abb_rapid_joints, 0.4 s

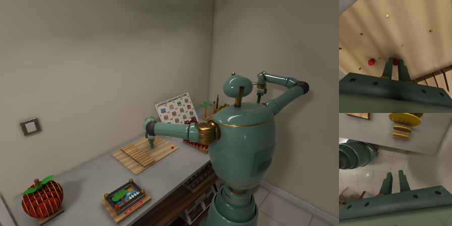R joints 44 119 -28 112 -100 109 -65, 315 -512 289, 0 0 -100, 61 -79 0, 18. L joints 97 45 -109 72 119 -82 -67, 574 347 27, -1 0 -100, -89 46 1, 15. Torso joints 279. Base. Camera -654 886 952, 78 -45 -44, -51 -86 -2
T_ROB_R: MoveAbsJ [44.2,118.6,-27.9,112.2,-99.7,109.1,-65.5], vmax, fine, tool0;
T_ROB_R: g_MoveTo 18.4;
T_ROB_L: MoveAbsJ [97.0,45.0,-109.3,72.3,118.6,-82.2,-67.4], vmax, fine, tool0;
T_ROB_L: g_MoveTo 15.5;
Set_torso [279.2];
Set_base [0.0,0.0,0.0];

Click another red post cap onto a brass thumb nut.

T_ROB_L: MoveAbsJ [105.0,48.0,-107.9,76.9,124.6,-92.5,-62.5], vmax, fine, tool0;
T_ROB_L: g_MoveTo 0.4;
